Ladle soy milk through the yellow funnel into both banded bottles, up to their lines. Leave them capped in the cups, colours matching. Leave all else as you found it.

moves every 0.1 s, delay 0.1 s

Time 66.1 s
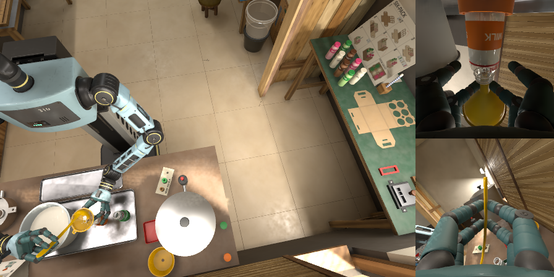C569 R371703233599489501507551414000t519494629i519509628m481508629r481494629e265673279 L370768255475494403597500475072t519544631i519455631m481486629r481514629e438733347

hold
R500500500
R500500501
hold
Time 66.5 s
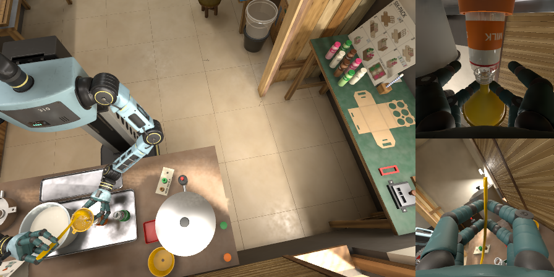C569 R371704233599489500506553415000t519494629i519509628m481508629r481494629e266674278 L370768255475494403597500475072t519544631i519455631m481486629r481514629e438733347

hold
hold
hold
hold
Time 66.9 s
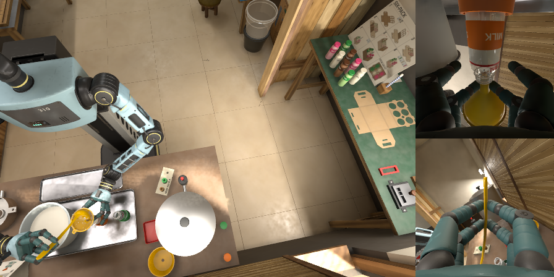C569 R371704233599489500506553415000t519494629i519509628m481508629r481494629e266674278 L370768255475493403597500475072t519544631i519455631m481486629r481514629e438733347

hold
hold
R495492507496500498500
R489483514491501496500
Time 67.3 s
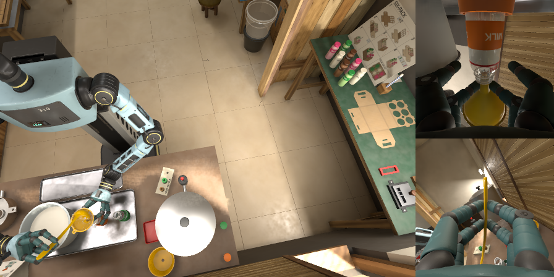C569 R371704233599488500506552415000t519494629i519509628m481508629r481494629e266674278 L370768255475493403597500475072t519544631i519455631m481486629r481514629e438733347

R480471531478501494500
R470463547466501495500
R459468563453501498500
R449481570446501502500 L500498501
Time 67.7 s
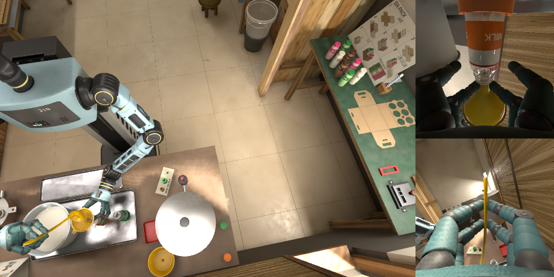C569 R363695243599484502507528404000t519494629i519509628m481508629r481494629e256672283 L370768255475493403597500475072t519544631i519455631m481486629r481514629e438733347

R442500562449500506500 L500492501
R438516545457499509500 L500485501
R440535523470498509500 L502476501
R444552506482498507500 L506470501
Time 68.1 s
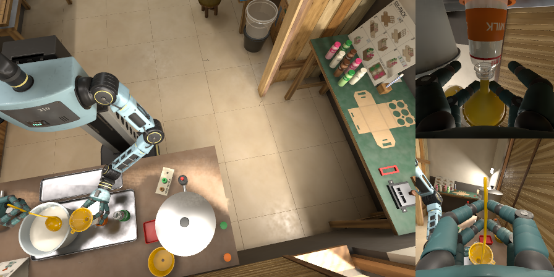C569 R344695262600493507505473404000t519494629i519509628m481508629r481494629e236672302 L370765255475494403597500475072t519544631i519455631m481486629r481514629e439733347

R453572497492498503500e498519505 L517473503
R462586495497498499500 L530479505e528483508
R474590497499498497500 L543488508e533478511
R483585500499499496500 L551494510e535474513
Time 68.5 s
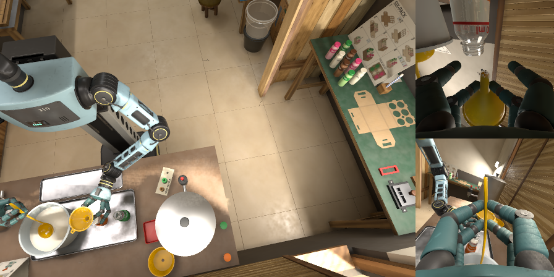C569 R328718261599496509507463407000t519494629i519509628m481508629r481494629e232677307 L376757256475494403597500475072t519544631i519455631m481486629r481514629e445730350

R491568502499500497500 L553501511
R496549504 L548504511
R499530508496500500500 L536506508
R500518513492500500500 L524505506
